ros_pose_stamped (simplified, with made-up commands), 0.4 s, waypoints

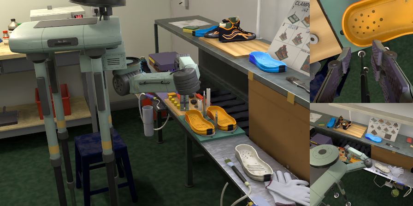R 513 91 92, 1 -1 -100, -17 -99 0, 36. Base. Camera 203 -1673 859, 8 92 -38, 99 -11 -5
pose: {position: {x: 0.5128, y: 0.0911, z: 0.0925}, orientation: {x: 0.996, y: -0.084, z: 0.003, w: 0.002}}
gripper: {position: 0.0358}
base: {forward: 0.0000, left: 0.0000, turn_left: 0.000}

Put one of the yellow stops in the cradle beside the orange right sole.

pose: {position: {x: 0.5079, y: 0.2338, z: 0.0756}, orientation: {x: 0.992, y: 0.128, z: 0.000, w: -0.001}}
gripper: {position: 0.0315}
base: {forward: 0.0000, left: 0.0001, turn_left: 0.000}
